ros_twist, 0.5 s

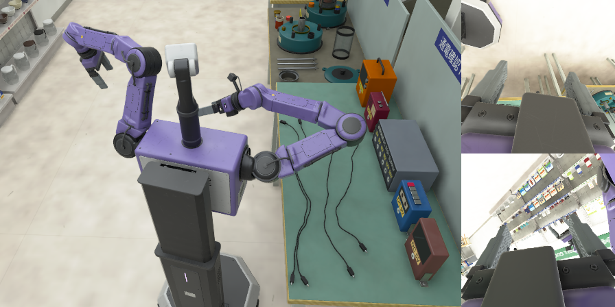R 284 28 331, 4 89 -46, -91 23 35, 94. L 331 479 370, 24 -15 -96, 95 24 20, 94. Base. Camera -741 -379 1204, 67 21 -71, 28 -96 -2

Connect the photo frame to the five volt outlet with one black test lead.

right_twist: {linear: {x: 0.000, y: 0.000, z: 0.000}, angular: {x: 0.00, y: 0.00, z: 0.00}}
right_gripper: {position: 0.094}
left_twist: {linear: {x: 0.000, y: 0.000, z: 0.000}, angular: {x: 0.00, y: 0.00, z: 0.00}}
left_gripper: {position: 0.094}
cmd_vel: {linear: {x: 0.266, y: 0.000}, angular: {z: 0.001}}
